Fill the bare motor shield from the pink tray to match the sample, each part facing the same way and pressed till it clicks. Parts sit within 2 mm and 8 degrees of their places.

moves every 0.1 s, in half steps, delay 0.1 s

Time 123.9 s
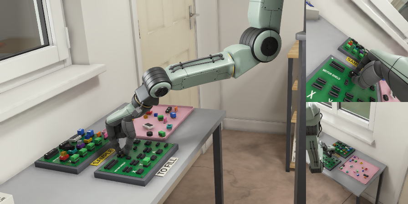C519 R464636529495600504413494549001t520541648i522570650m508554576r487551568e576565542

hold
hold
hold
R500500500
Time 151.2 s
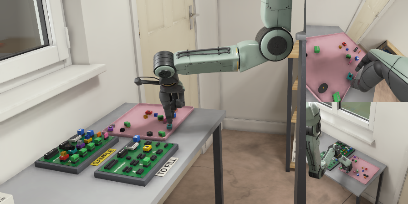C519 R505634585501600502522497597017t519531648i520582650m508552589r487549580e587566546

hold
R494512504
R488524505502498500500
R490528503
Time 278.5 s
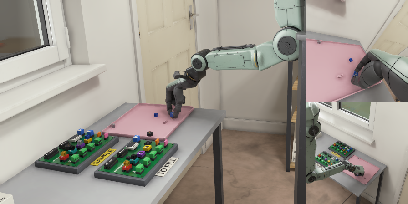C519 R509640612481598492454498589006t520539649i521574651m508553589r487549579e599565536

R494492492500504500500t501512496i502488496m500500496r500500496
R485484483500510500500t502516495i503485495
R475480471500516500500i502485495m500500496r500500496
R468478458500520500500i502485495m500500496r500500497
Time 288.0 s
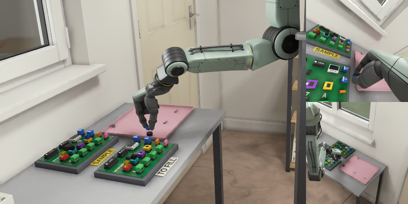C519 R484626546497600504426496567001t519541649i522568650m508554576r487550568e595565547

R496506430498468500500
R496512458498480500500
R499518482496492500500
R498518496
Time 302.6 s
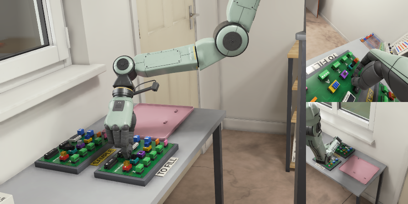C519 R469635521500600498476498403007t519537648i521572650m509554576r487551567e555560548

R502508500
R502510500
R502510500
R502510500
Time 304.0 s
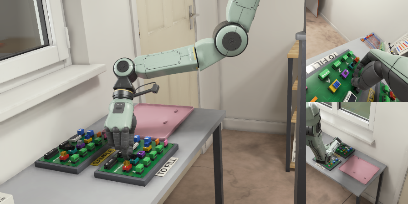C519 R469635522500600498475498403010t519535649i521575651m509554576r487551567e555560548

R486464571504544498500t501500500i500499499
R481464599504560498500t500502500i500499499m500500501r500500501
R476470615506572496500i500500499m500500502r500498506
R474482621508576494500i500501500m500499508r500499507
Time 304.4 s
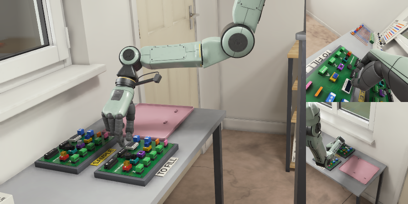C519 R465628539501600500442500419011t519535649i521576650m509554577r487551568e563562551

R472494623508578494500m500499505r500500508
R472500623506578494500m500497506r500499506
R474500625504578492500m499498505r500499505
R474500625504576492500r500499503
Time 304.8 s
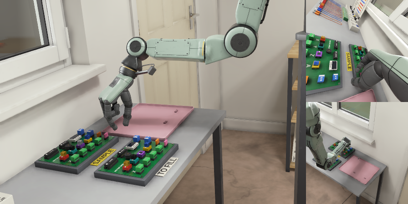C519 R460627566507600501407507465009t519536649i521577650m509551584r487549577e563562554

R472502625504576492500
R474506621504574492500m500501502
R476510613504570494500
R482518587502554496500
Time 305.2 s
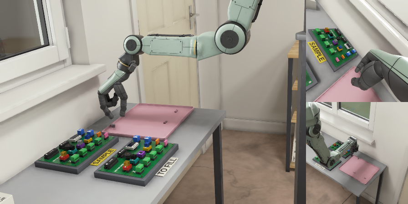C519 R454628592513599496403514521009t519536649i521577650m508551588r487549579e555559560

R487524559502536496500m500501502
R492522532502520498500m500501501
R497514510
R500508502
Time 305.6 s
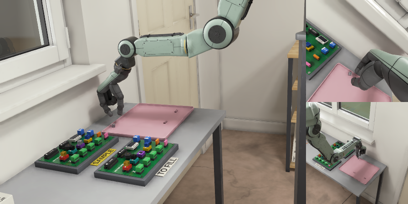C519 R452632603514599492411516543009t519536649i521577650m508552589r487549579e550556563

R500504500502500500500
hold
hold
hold
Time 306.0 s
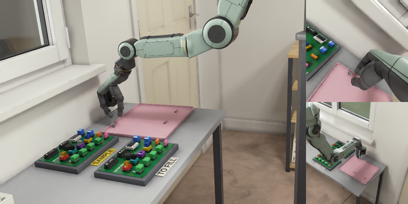C519 R452633603514599493411516543009t519536649i521577650m508552589r487549579e550556563

R500492498
R500486500
R500488500
R500494498
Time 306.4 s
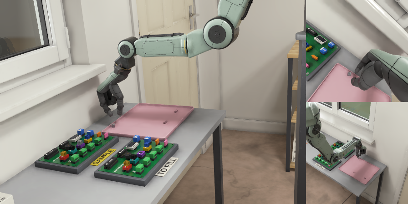C519 R452631603514599493411515543009t519536649i521577650m508552589r487549579e550557563

R503512490
R507528484
R507530486
R502524492
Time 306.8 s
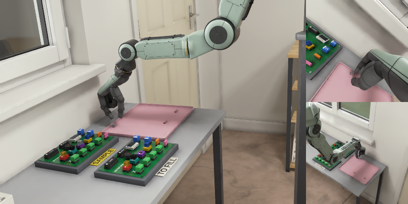C519 R453635601514599493411516543009t519536649i521577650m508552589r487549579e551557562

R500518496
R500512500
R500508500
R500506500
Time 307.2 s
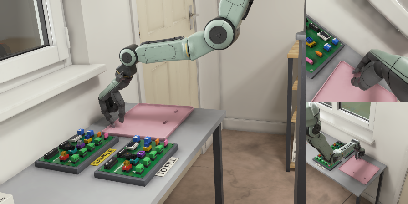C519 R453638601514599493411516543009t519536649i521576650m508552589r487549579e551557562

R504506498
R508506496
R514506493
R520506491
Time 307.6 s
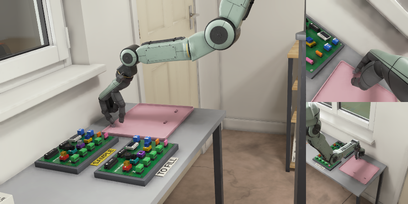C519 R454638600513599493411515543009t519536649i521577650m508552589r487549579e552558562

R525506489
R525506489
R518506493
R510504495
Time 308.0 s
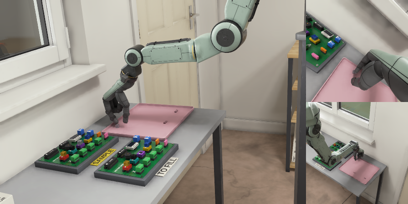C519 R458638598513599494411515543010t519536649i521577650m508552589r487549579e556559560

R506500496
R504492498
R500486502502494502500
R496484504504486506500
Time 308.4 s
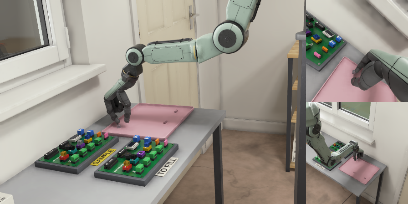C519 R458636598513599494410514542009t519536649i521577650m508552589r487549579e558560559

R492488508505472514500
R487490511505462520500
R489494513503464520500
R491498512503472516500
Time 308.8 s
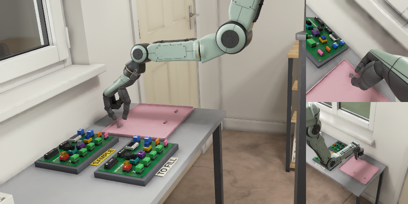C519 R456634600501600500402501519009t519536649i521577650m508552589r487549579e560561560

R496502508501482510500
hold
R500498500500498502500
hold
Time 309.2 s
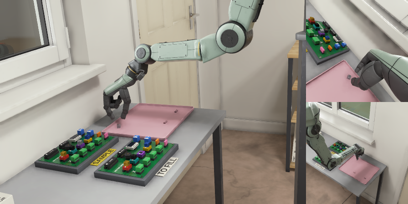C519 R455634601497600501401496511009t519536649i521577650m508552589r487549579e561561561

hold
R500514492
R499526484498498500500
R501530488
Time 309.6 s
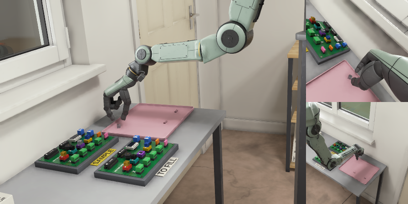C519 R455637600497600500401497510009t519536649i521577650m508552589r487549579e560561561

R500526496t500502500i500498500
R500520500t500505500i500495500
R500512500
Rt500505500i501495500
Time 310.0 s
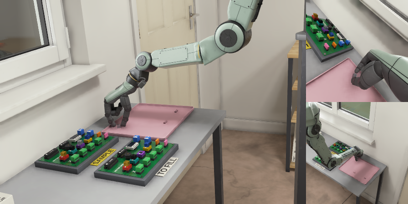C519 R455642599496600500401497510004t519540649i521573650m508552589r487549579e559560562

R500502500t500504500i501495500
Rt500504500i501495500
Rt500502499i500497499
R500502498t501506498i501494498m500500498r500500498
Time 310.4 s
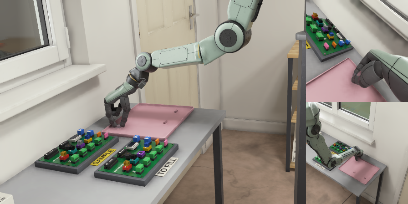C519 R455641599496600500401496510001t519541649i522570651m508552589r487549579e559560562

R505494488500502500500t501510496i501491496m500500496r500500496
R509484472500504500500
R519472443500510500500t501511497i501490497m500500496r500500496
R529464411500516500500m500500496r500500497
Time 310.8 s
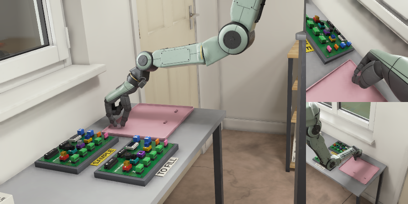C519 R457638592496600500401497514000t519543648i521570650m508552585r487549575e565562557

R534454392500518500500t501510498m500500496r500500497
R536448384500518500500m500500496r500501497
R536458384500520500500
R536476388500520498500m500500496r500501497
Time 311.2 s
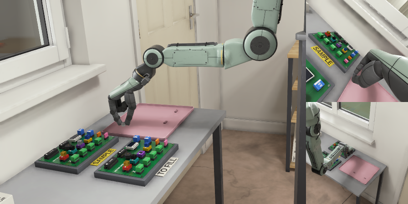C519 R465628568496600501404496528000t519543649i521570650m508553580r487549571e581565547

R534488390498518498500
R532496391498518500500m500501497r500501497
R531502395498518500500
R531502397498516498500
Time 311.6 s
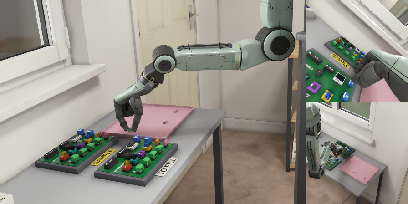C519 R472626545496600502409496542000t519543649i521570650m508554577r487551568e589566546

R533502398498516498500
R529502411500514498500
R522506429500510498500
R512512455498506498500
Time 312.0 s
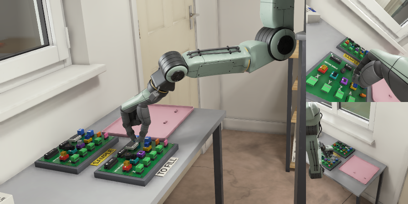C519 R478627526496600503414495551000t519543649i521570650m508554577r487551568e588566545

R505518480
R500518494
R500514498498500500500
R500508500
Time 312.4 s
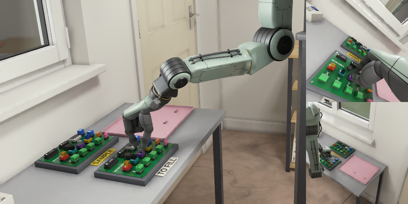C519 R479630523497600502415496552000t519543649i521570650m508554577r487551568e587566545

hold
hold
hold
R500502500500502500500
R502506500
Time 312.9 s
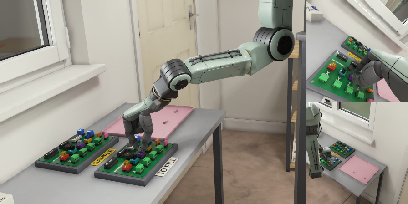C519 R479631523497600502415496553000t519543649i521570650m508554577r487551568e587566545

R502508500
R500508500
R500506500
R500506500
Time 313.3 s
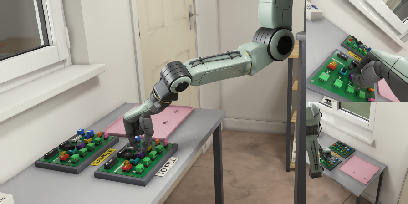C519 R479633523497600502415496553000t519543649i521570650m508554577r487551568e587566545

R500508500
R500508500
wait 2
R500504500t501505499i501495499
R500502500t500501500i500499500
R500500500t500499500i500501500
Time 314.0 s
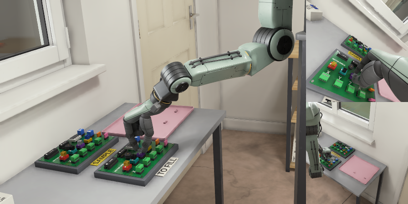C519 R479633523497600502415496553001t519542649i521570651m508554577r487551568e587566545

R502498502t500501500i500499500
R504492504t500501500i500499500
R506484508t500500499i500500499
R513472517498500500500t500496499i499503499
R523462525498502498500t500492499i499508499m500499503r500499504
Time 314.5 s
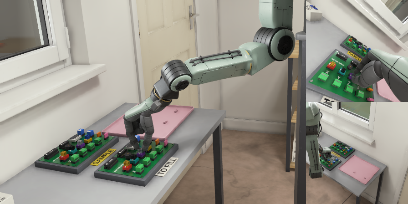C519 R480630524497600501415496553001t519542649i521570650m508554577r487551568e589566546

R528452531t501490500i499510500m500500505r500499506
R528446533500500498500t501489500i499511500m500497507r500497508
R526448535500500496500t500489500i499511500m500499508r500499507
R524456531t500493500m500500506r500499505
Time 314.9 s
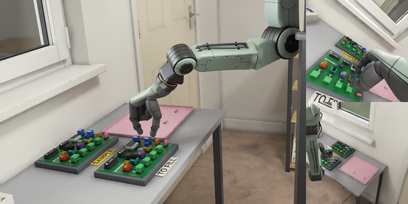C519 R486619531498600500415498553018t520530648i520582650m508552583r487548575e596565548

R521472525500500498500m500502504r500500503
R515488519m500500503r500500502
R507496510500500498500m500500502
hold
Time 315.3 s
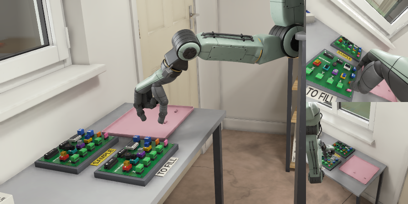C519 R490614536499600500415499553027t519524648i520588650m508552589r487548579e600565549

R500502500
R500502500
hold
hold
